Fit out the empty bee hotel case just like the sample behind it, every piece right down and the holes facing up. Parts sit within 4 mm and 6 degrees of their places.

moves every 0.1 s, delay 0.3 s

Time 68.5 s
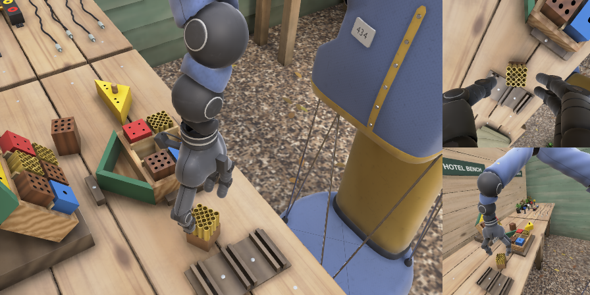C547 R486672375500600500548500588077t500449677i515549678m485549678e458534467

hold
R501504499t500505500i500495500m500495500
R500510499
R500515500t500505500i500495500m500495500
R500516500t500505500i500495500m500495500
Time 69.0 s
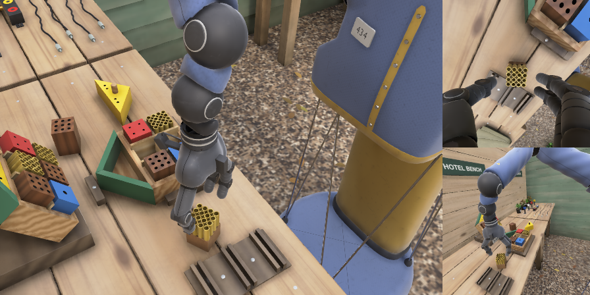C547 R486673375500600500548500588077t500450677i515549678m485549678e458534467

R501513500t500505500i500495500m500495500
R501508500t500505500i500495500m500495500
R502504500t500505500i500495500m500495500
Rt500505500i500495500m500494500
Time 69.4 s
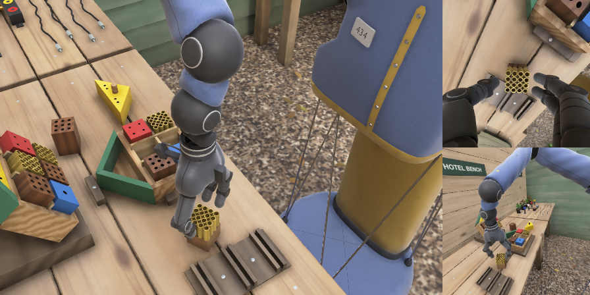C547 R485679375500600500548500588065t500456677i515543678m485543678e456538465

Rt500505500i500494500m500494500
Rt500505500i500494500m500494500
Rt500505500i500494500m500494500
Rt500503499i500498499m500498499
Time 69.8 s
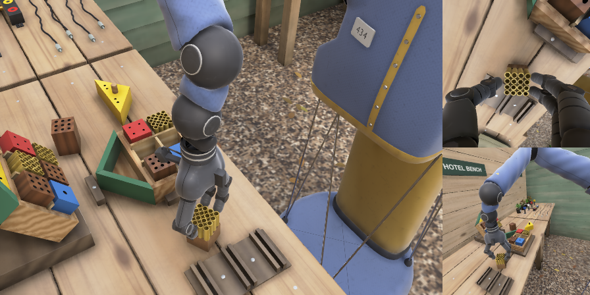C547 R485681375500600500548500588053t500462677i515537678m485537678e456539464

R501497500t500508498i500494498m500494498
R501493500t500514496i500491497m500490497
R501484500501501500500t500515496i500489497m500489497
R501475502501502500500t500515496e506486509
R496463508500505500500m500489498e506480521
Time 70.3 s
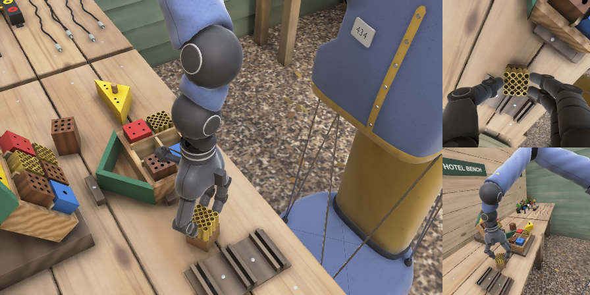C547 R485680375500600500548500588048t500464677i515534678m485534678e456539465

R490455517500509500500e504478533
R482458529500513500500e498483544
R476469538500514500500e494489549
R471481544501515500500e491496552
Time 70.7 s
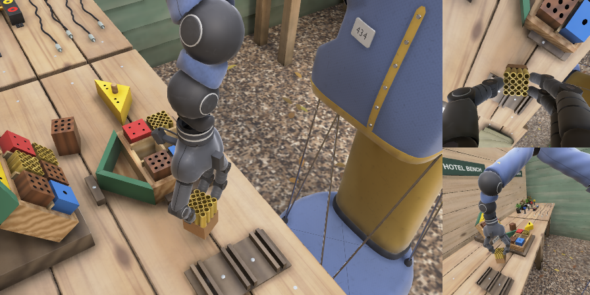C547 R483669377500600500553500585047t500465676i515534678m485533678e458533469

R469489547501515500500e490501552
R469496549501515500500e489505552
R470497548501515500500e491506551
R472500547501513501500e493508547
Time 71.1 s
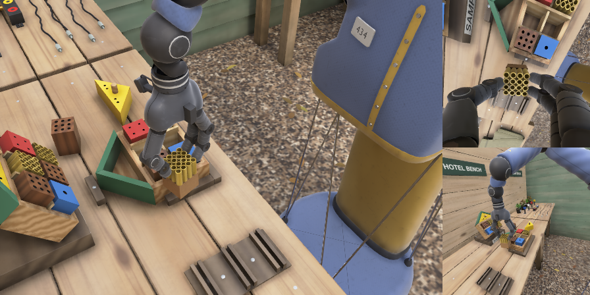C547 R473657394500600500570500572047t500465676i515534678m485533678e456527491

R473500543501511501500
R480500533501507500500e491516536
R487501522e488521525
R493501512e490517513
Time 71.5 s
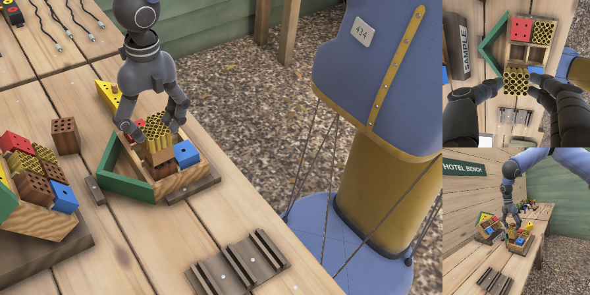C547 R460657414500600499583500556047t500465676i515534678m485533678e453530513

R497500505501500501500
R500500501
R501500500
hold
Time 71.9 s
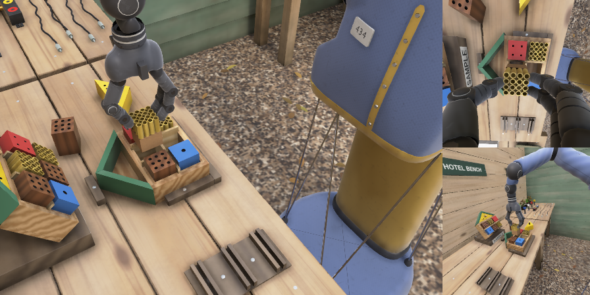C547 R454658423501600500585499553047t500465676i515534678m485533678e449536526

hold
hold
hold
hold
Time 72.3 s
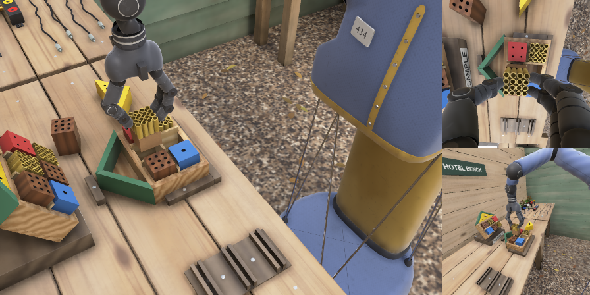C547 R454658423500600500585500553047t500465676i515534678m485533678e449536526

hold
R503501499499499500500
R503504499498499501500
R502507500
R502508500499500500500
R502509500
R502510500
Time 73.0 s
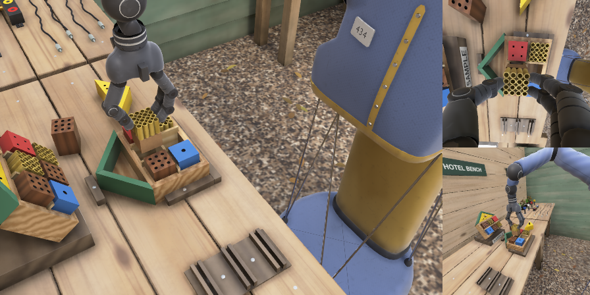C547 R454659423500600499585500553047t500465676i515534678m485533678e448537526

R501512500
R501514500
R501518500e494510496
R502521500e493511495
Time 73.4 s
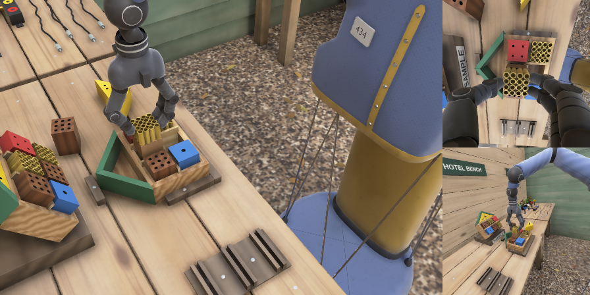C547 R454663423500600498585501553047t500465676i515534678m485533678e447540526

R502522499e492513495
R501520500
R501512500
hold
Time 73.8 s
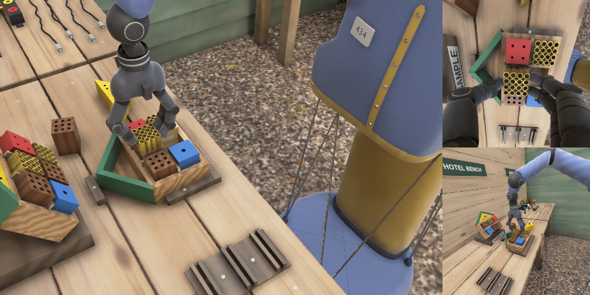C547 R454672423500600498585501553047t500465676i515534678m485533678e444544524

hold
hold
hold
hold
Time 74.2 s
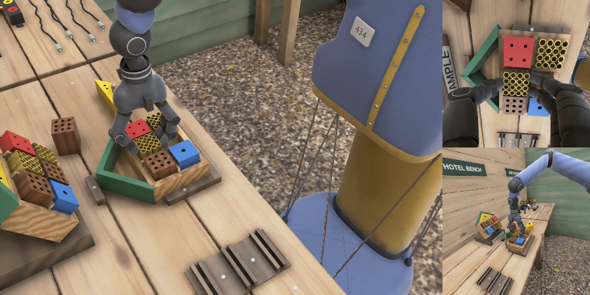C547 R454678423500600498585501553047t500465676i515534678m485533678e442547522

R501499500t500507499i500495499m500494499
R501500500t500501500i500499500m500499500
Rt500498500i500502500m500502500
Rt500497500i500503500m500503500
R502497499t500497500i500504500m500504500
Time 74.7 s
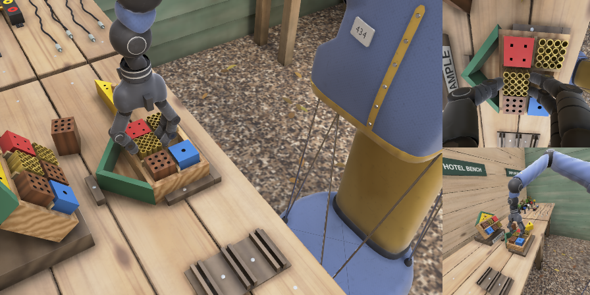C547 R454678423500600498585501553047t500464677i515534678m485534678e442547522

R501494499t500493500i500507500m500508500
R499487501t500488500i500512500m500513500
R493481503500501500500
R475482509500504500500e504497516
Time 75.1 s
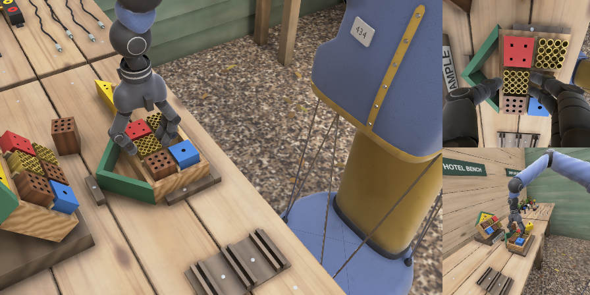C547 R454677423500600498584501553054t500461677i515537678m485537678e442547522

R457489515501507500500e500505520
R447494518501510500500e491524524
R444497519501512500500i500501500e490525522
R444499519501513501500e495516516
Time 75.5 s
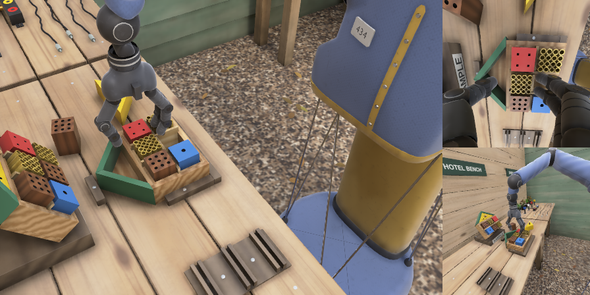C547 R447671425500600498587501550076t500450677i515548678m485549678e444545527

R445498518501512501500e498508510
R448499518501511501500
R451500517501510501500
R461502513501507502500
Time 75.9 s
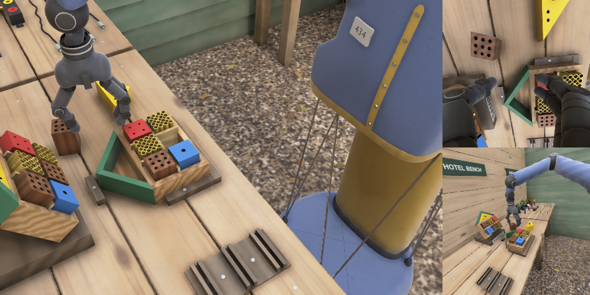C547 R423671433501600499594500535077t500450677i515549678m485549678e442552535

R473503509
R486503505
R494502502
hold
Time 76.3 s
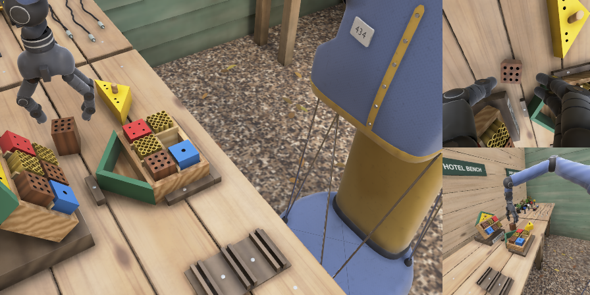C547 R404671440501600500597499523077t500450677i515549678m485549678e440555538

R501500500
R502499500500501500500
hold
R501498499500500500500
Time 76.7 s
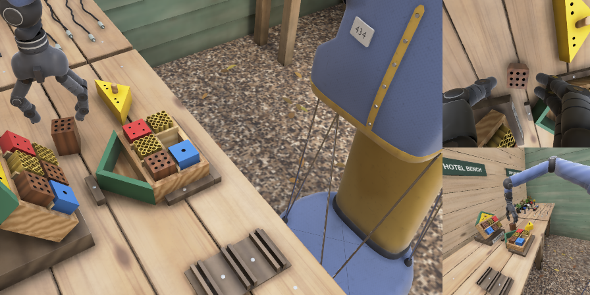C547 R400672441500600500597500523077t500450677i515549678m485549678e440556538

hold
hold
hold
R503504499t500505500i500495500m500495500
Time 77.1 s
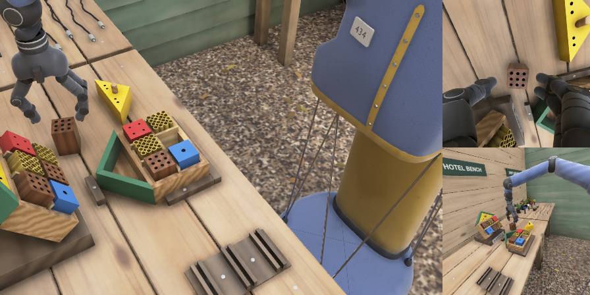C547 R400673441500600500597500523077t500450677i515549678m485549678e440557538

R503509498
R503513498t500505500i500495500e496506495
R502514499t500505500i500495500m500495500
R502512499t500505500i500495500m500495500
R502508500t500505500i500495500m500495500
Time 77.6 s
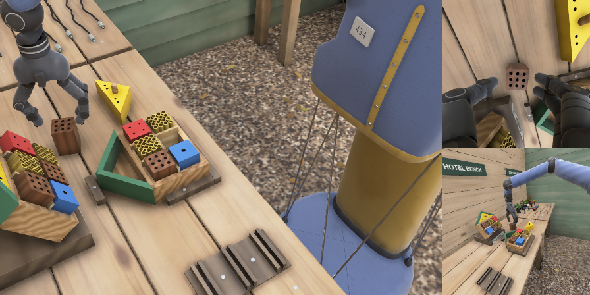C547 R401675440500600500597500523070t500453677i515545678m485545678e439558537

R502502500t500505500i500495500m500495500
Rt500505500i500495500m500494500
Rt500505500i500495500m500494500
Rt500505500i500495500m500494500
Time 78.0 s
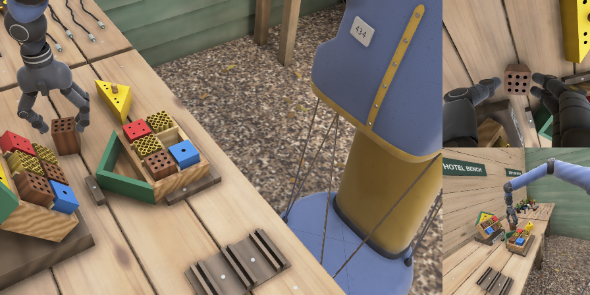C547 R401681440500600500597500523059t500459677i515540678m485540678e438560536

Rt500505500i500495500m500494500
Rt500503499i500498499m500498499
R501497500t500508498i500495499m500494498
R501493499t500513496i500491497m500490497
R503483499500499500500t500514496i500489497m500489497
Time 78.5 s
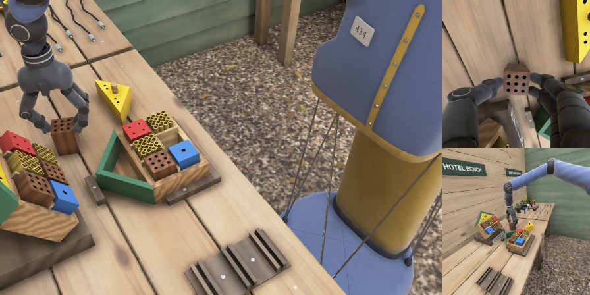C547 R401680440500600500597500523049t500464677i515535678m485535679e438560536

R506472499t500514496m500488497
R516460497500496500500e510481503
R529454496500494500500
R543459493501492500500
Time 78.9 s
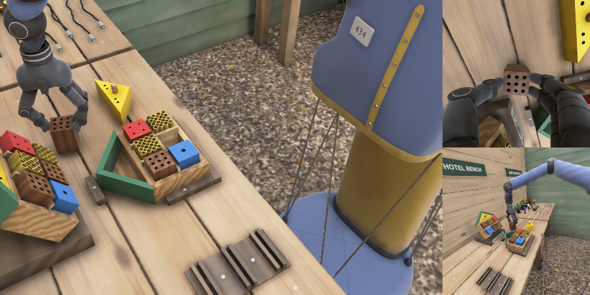C547 R401678440500600500597500523047t500465676i515534678m485534678e439559537

R554471491501491500500
R560483490501491500500e507487501
R562491490500491499500e505490500
R563495490500491499500e503492497
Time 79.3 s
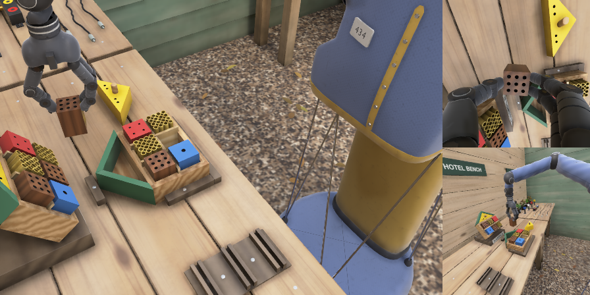C547 R412661438500600500595501531047t500465676i515534678m485534678e444550540

R564498490500491499500e502494494
R563499490500491499500e501495491
R560500490500492498500e501495489
R549500492500495498500
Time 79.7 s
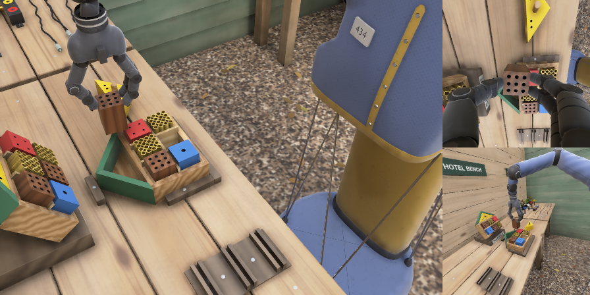C547 R434657435499600500591501542047t500465676i515534678m485534678e447544539

R535501494
R521502496
R512502498
R506501499
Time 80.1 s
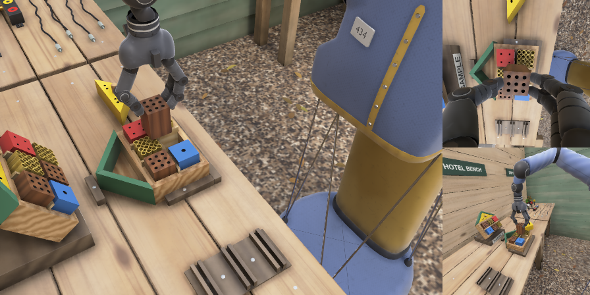C547 R461657431499600500585501552047t500465676i515534678m485534678e448540534

hold
hold
hold
hold
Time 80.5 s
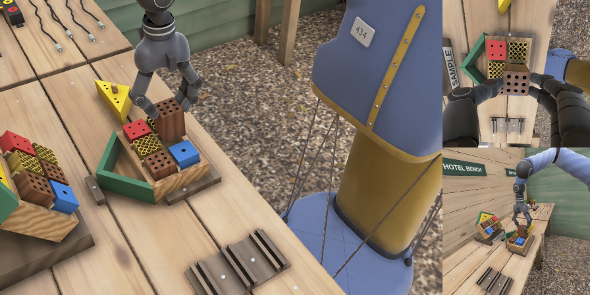C547 R466658430500600500585500552047t500465676i515534678m485534678e447540532

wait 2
R502501500500499501500
R502504500
R502506500
R502507500
R502508500
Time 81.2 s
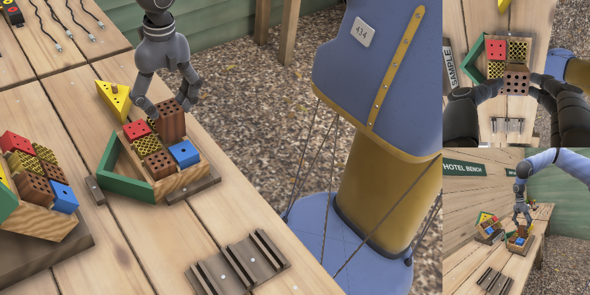C547 R467659430500600500585500553047t500465676i515534678m485534678e447541532

R502509500
R501510500e497505498
R501511500
R502514499
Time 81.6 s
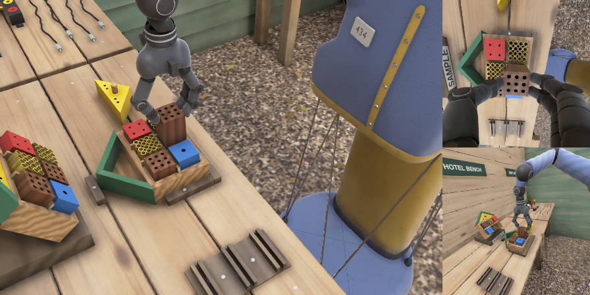C547 R467662430500600500585500553047t500465676i515534678m485534678e446543531

R502517499
R501518500
R501515500
R501509500
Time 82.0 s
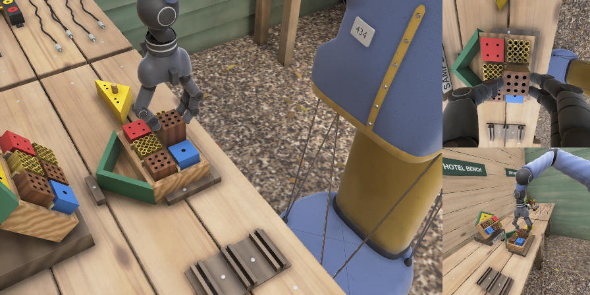C547 R467668430499600500585500553047t500465676i515534678m485534678e444545529

hold
hold
R502498500
Rt500511498i500492499m500491499
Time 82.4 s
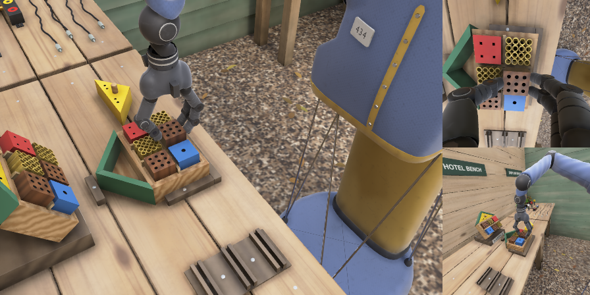C547 R467675430500600500585500553047t500465676i515534678m485534678e442549527

R501499500t500504500i500497500m500497500
R501500500t500499500i500501500m500501500
Rt500498500i500502500m500502500
Rt500496499i500503499m500503499
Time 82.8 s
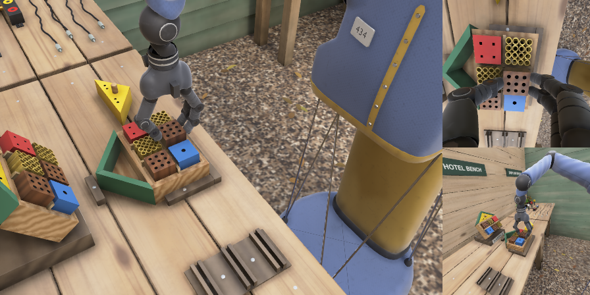C547 R467675430500600500585500553047t500465676i515534678m485534678e442549527

R502498499t500496500i500504500m500504500
R501496500t500493500i500505500m500506500
R496490506500502501500t500495500
R489486514500506500500i500503500e505497523
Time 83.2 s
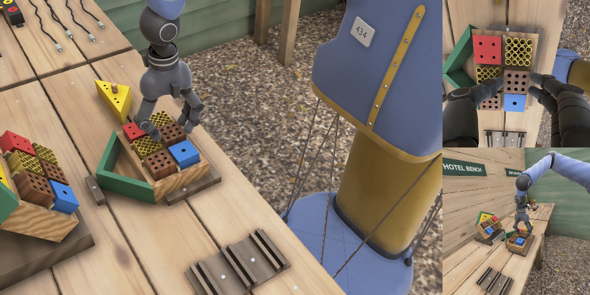C547 R467675431499600500585501553051t500463676i515536678m485536678e442549528

R481488523500516500500t500499500e504503536
R476492530499525499500e504511544
R474496532499531499500e504515546
R474497532500533499500e504515542
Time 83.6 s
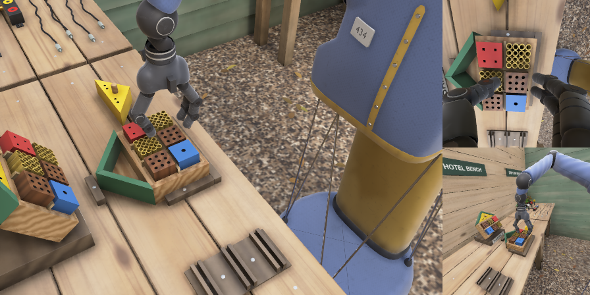C547 R464672433499600500587501550062t500457676i515541678m485542678e443548532

R474498531500533499500e505517539
R474498530500533500500e506517538
R474498531500533500500e507518537
R475498531500533499500e507518535
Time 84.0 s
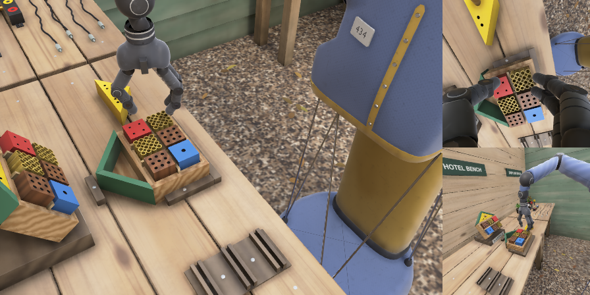C547 R453670446501600498599499510063t500457676i515542678m485542678e445553550

R475499531500533499500e508517534
R475499530500532499500
R474499531501532499500
R474500531501530498500
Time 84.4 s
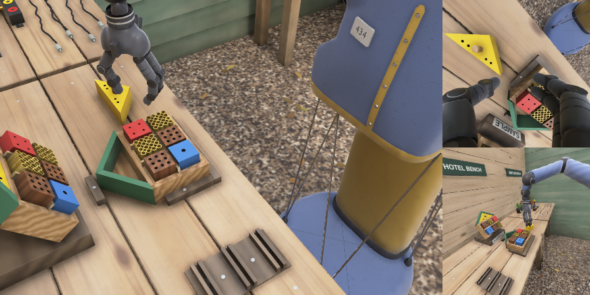C547 R442670459502600497593497462063t500457676i515542678m485542678e448560567

R477501528501521499500e508515525
R481502524500512500500e507513518
R489502515e504509510
R495503507501501501500
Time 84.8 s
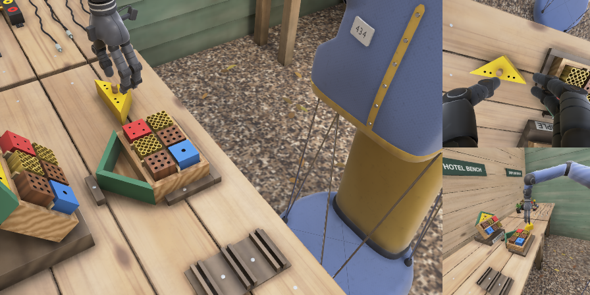C547 R430670472503600496565495425063t500457676i515542678m485542678e452568580

hold
R501500500
hold
R501499500500500500500
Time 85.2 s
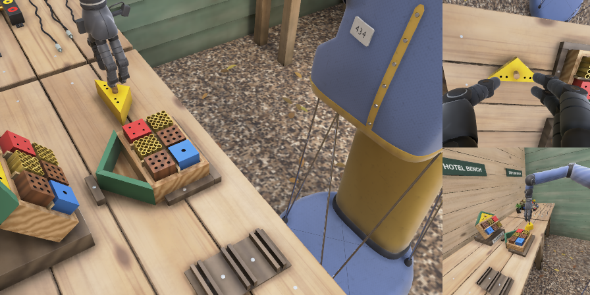C547 R424672479503600495557495418063t500457676i515542678m485542678e454571585

hold
hold
hold
hold
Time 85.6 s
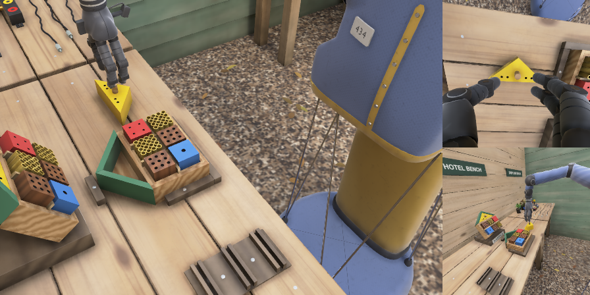C547 R424672480502600496557495418063t500457676i515542678m485542678e454571585

R502501500t500504500i500496500m500496500
R503503500t500505500i500495500m500495500
R503504500m500495500
R502504499t500505500i500495500m500495500
R502504499t500505500i500495500m500495500
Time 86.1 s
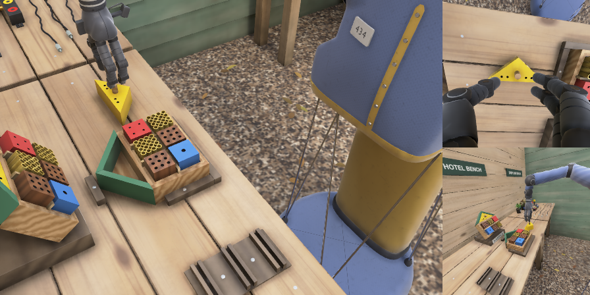C547 R424673480502600496557495418062t500457676i515541678m485542678e454571585

R503504500i500495500m500495500
R503504500t500505500i500495500m500495500
R502505500t500504500i500495500m500495500
R502506500500501500500t500504500i500495500m500495500
